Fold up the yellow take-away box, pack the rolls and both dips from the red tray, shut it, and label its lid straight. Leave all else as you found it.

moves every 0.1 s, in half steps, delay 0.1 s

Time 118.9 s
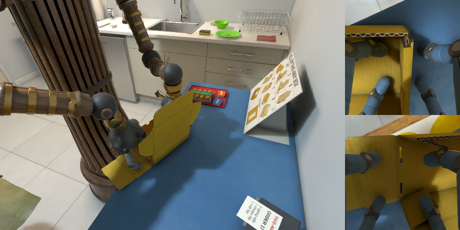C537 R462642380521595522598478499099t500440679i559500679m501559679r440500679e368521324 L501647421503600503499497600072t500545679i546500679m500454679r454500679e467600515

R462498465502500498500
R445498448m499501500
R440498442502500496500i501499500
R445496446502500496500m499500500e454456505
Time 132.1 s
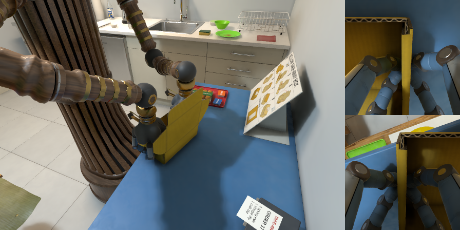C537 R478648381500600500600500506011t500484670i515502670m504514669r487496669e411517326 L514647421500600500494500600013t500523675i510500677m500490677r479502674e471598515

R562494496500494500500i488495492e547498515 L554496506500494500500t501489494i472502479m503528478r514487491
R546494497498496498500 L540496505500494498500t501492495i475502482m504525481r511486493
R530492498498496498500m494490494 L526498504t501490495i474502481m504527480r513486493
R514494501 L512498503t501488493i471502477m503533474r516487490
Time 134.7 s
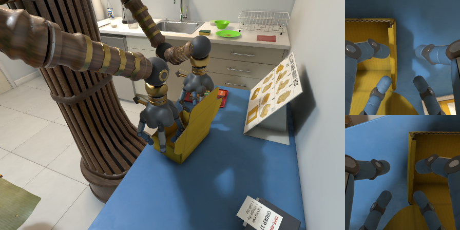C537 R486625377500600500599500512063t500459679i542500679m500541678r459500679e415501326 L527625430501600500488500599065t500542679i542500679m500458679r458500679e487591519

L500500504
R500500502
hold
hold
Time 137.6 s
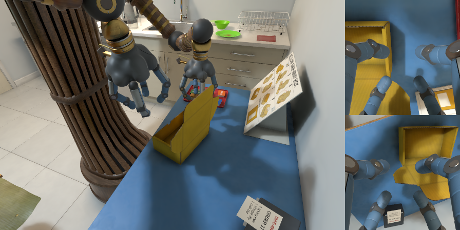C537 R478574370516597519598482509064t500458679i542500679m500542679r458500679e374473324 L527613435500600500489500599064t500542679i542500679m500458679r458500679e505580530

R500498502
hold
hold
Le518484505
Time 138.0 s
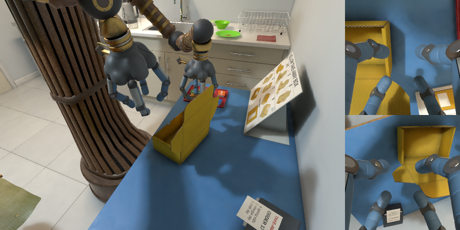C537 R478573370516597520598482509064t500458679i542500679m500542679r458500679e373473324 L527613435500600500489500599064t500542679i542500679m500458679r458500679e505580530

Le535468514
Le541460517
Le541458515
Le541456515
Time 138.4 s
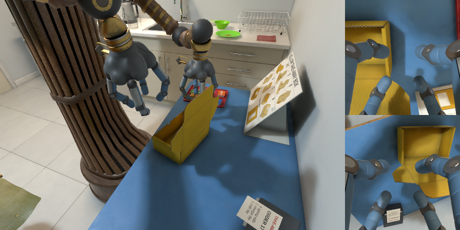C537 R478573370516597520598482509064t500458679i542500679m500542679r458500679e372473324 L527613435501600500489500599064t500542679i542500679m500458679r458500679e511574533

Le541454513
Le539452511
Le537450510
Le538446508
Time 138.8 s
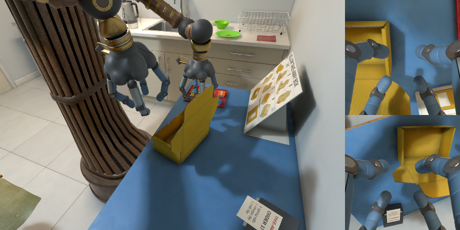C537 R478573370516597520598482509064t500458679i542500679m500542679r458500679e372473324 L527613435501600500489500599064t500542679i542500679m500458679r458500679e520565537

Le536444506
Le534444504
Le532442502
Le530440500
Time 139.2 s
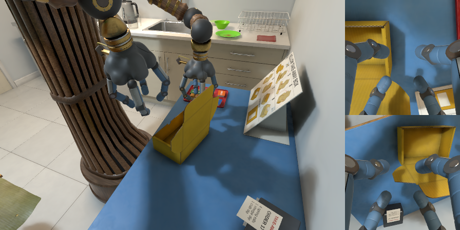C537 R478573370516597520598482509064t500458679i542500679m500542679r458500679e372473324 L527613435501600500489500599064t500542679i542500679m500458679r458500679e528553539

Le528440498
hold
hold
hold
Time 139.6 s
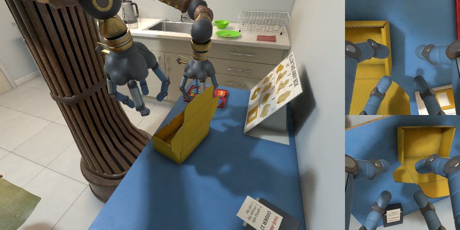C537 R478573370516597520598482509064t500458679i542500679m500542679r458500679e372473324 L527613435500600500489500599064t500542679i542500679m500458679r458500679e533542539

Lt500498500i503500500r496500500
Lt500491502i512500501r488500501
Lt500488500i515500503r485500503
Lt500481495i515500503r485500503
Lt500475487i515500502r486500501
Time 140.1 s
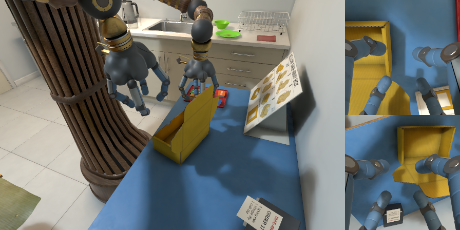C537 R478573370516597520598482509064t500458679i542500679m500542679r458500679e372473324 L527613435500600500489500599054t500531679i554500681m500458679r445500681e533542539

Lt500477487i513500500r488500500
Lt500481488i511500499r489500499
Lt500484490i511500499r489500499
Lt500485490i511500498r489500498
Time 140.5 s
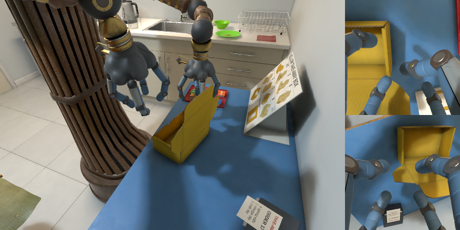C537 R478573370516597520598482509064t500458679i542500679m500542679r458500679e372473324 L527613435500600500489500599024t500502663i569500681m500458679r431500681e533542539

Lt500484484i511500498r489500498
Lt500483481i510500498r490500498
Lt500485482
Lt500486481
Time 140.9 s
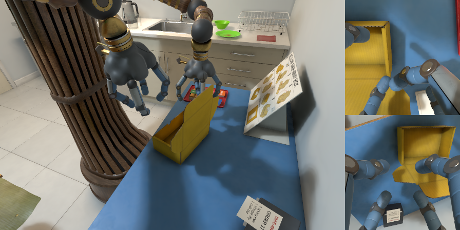C537 R478573370516597520598482509064t500458679i542500679m500542679r458500679e372473324 L527613435500600500489500599005t500483646i581500679m500458679r419500679e533542539

L499498508t500488482e504492500
L504494532500506500500t500492487
L510488561500512500500
L515486583500518500500t500500495
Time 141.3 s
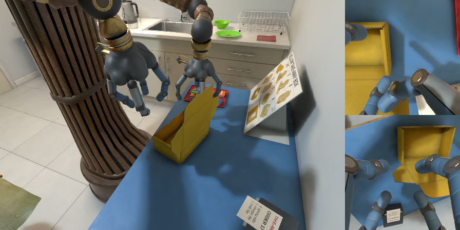C537 R478574369516597520598482509064t500458679i542500679m500542679r458500679e372473324 L528613437500600500491500600000t500467624i584500679m500458679r416500679e534541542

L516486593500520500500e498488586
L516486595500520500500e496482588
L516490595500520502500e492482588
L516500595502520502500e486486587
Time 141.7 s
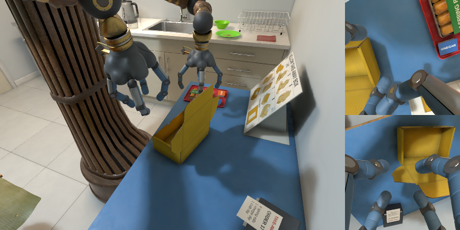C537 R478573370516597520598481509064t500458679i542500679m500542679r458500679e372474324 L532610459500600499507501600000t500467619i584500679m500458679r416500679e533537566

L516510595502520500500t500499501e480490585
L514518593500518500500t500499502e477490583
L514524593500518500500e473492580
L516528593502518500500t500500502
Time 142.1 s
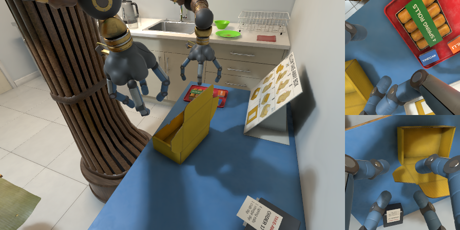C537 R478573370516597520598481509064t500458679i542500679m500542679r458500679e372474324 L535612476500600499520501598000t500466620i584500679m500458679r416500679e529536581

L516530587502518500500
L512536567500514500500
L505536542500508500500
L501522520502504500500
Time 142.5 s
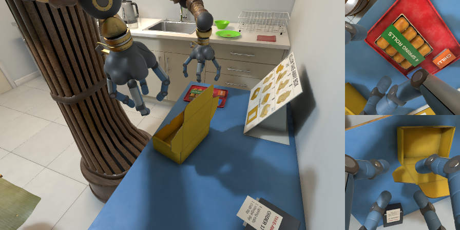C537 R478573370516597520598481509064t500458679i542500679m500542679r458500679e372474324 L538619494500600499533501594000t500466622i584500679m500458679r416500679e521535597

hold
L500500500500500500500
Lt500500501
L498498502t500499500m500506501
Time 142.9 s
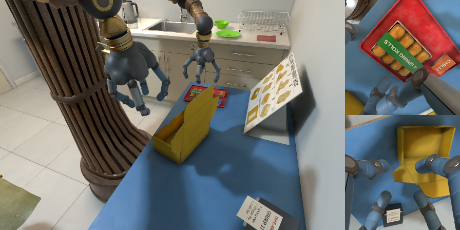C537 R478573370516597520598482509064t500458679i542500679m500542679r458500679e372474324 L539622497500600500535500594000t500466622i584500679m500458679r416500679e520536599

Lt500500499
Lt500500499m500514495
Lm500514494
Lm500514494
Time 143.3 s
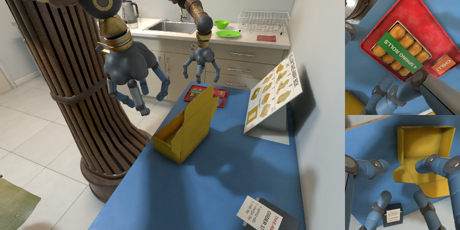C537 R478573370516597520598482509064t500458679i542500679m500542679r458500679e372474324 L538622497500600500534500594000t500466621i584500679m500469677r416500679e520536599

Lm500513493
Lt500500501m500513493
Lm500513492
Lm500512492
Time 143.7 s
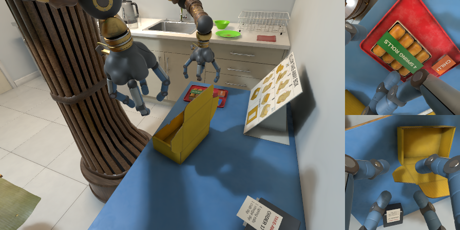C537 R478573370516597520598482509064t500458679i542500679m500542679r458500679e372474324 L538622497500600500534500594000t500466622i584500679m500483669r416500679e520536599

Lt500500499m500512491
Lm500511491
Lm500511490
Lt500500501m500510490
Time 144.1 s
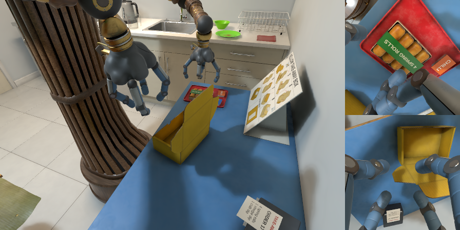C537 R478573370516597520598482509064t500458679i542500679m500542679r458500679e372474324 L538622497500600500534500594000t500466621i584500679m500496660r416500679e520536599

L500504500m500505495
L501524492m500505495
L503548482m500505495
L503562480
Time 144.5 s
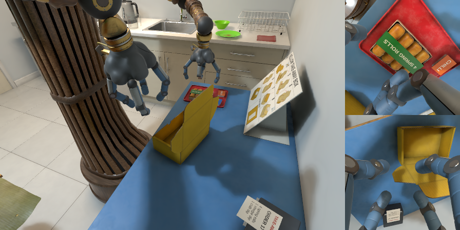C537 R478573370516597520598482509064t500458679i542500679m500542679r458500679e372474324 L539624496500600500534500594000t500466620i584500679m500500655r416500679e520537598

L501562484m500505495
L501552492m500505495e499522480
L500544498m500505495
L500540500t500500502m500505495
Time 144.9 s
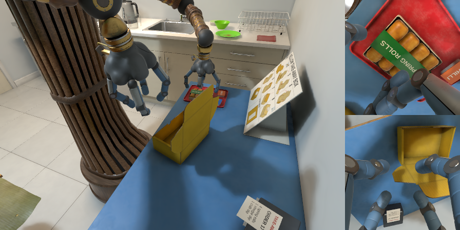C537 R478573370516597520598482509064t500458679i542500679m500542679r458500679e372473324 L540639492499600500534500594000t500466619i584500679m500501653r416500679e520545592

L496536502m500505494
L498522502t500500502
hold
Lm500505494
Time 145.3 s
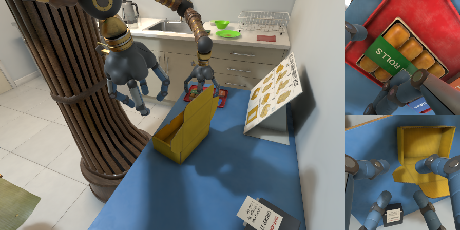C537 R478573370516597520598482509064t500458679i542500679m500542679r458500679e372473324 L540645492500600500534500594000t500466619i584500679m500502650r416500679e519548591

hold
Lt500500502i492500500r508500500
Lt500499502m500505495
Lt500500502i492500500m500505494r508500500
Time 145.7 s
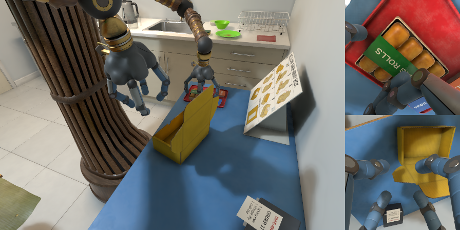C537 R478573370516597520598482509064t500458679i542500679m500542679r458500679e372473324 L540645492500600500534500594000t500466618i583500679m500502648r417500679e519548591

Lt500500503i492500500r508500500
Li492500500r508500500
Li493500500m500504495r508500500
Li493500500r508500500
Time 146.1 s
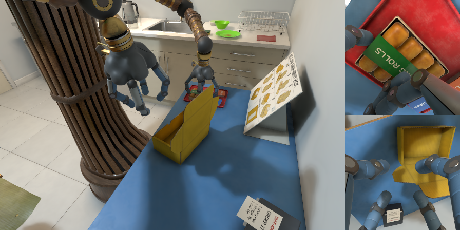C537 R478573370516597520598482509064t500458679i542500679m500542679r458500679e372473324 L540645492500600500534500594000t500466618i573500679m500503646r426500679e519547591

Lt500500503i492500500m500504495
Lt500500503i492501500m500504495r508499500
Lm500504495
Lt500500504m500504495
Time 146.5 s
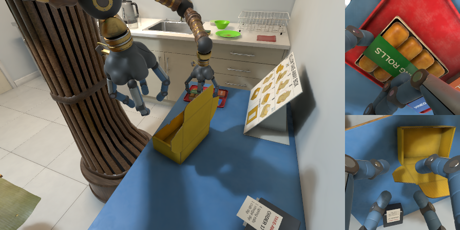C537 R478573370516597520598482509064t500458679i542500679m500542679r458500679e372473324 L540645492500600500534500594000t500466618i572500679m500503644r427500679e519547591

Lm500504495
hold
L498496502
L498476502
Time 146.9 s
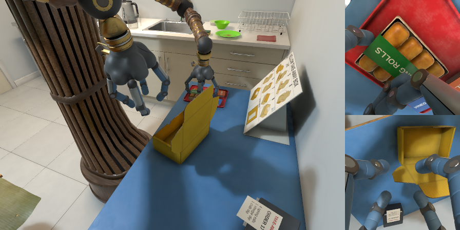C537 R478573370516597520598482509064t500458679i542500679m500542679r458500679e372473324 L540645492500600500534500594000t500465617i572501679m500503643r427499679e519547591

L500452502
L500428502
L498416502
L500418502e518458505
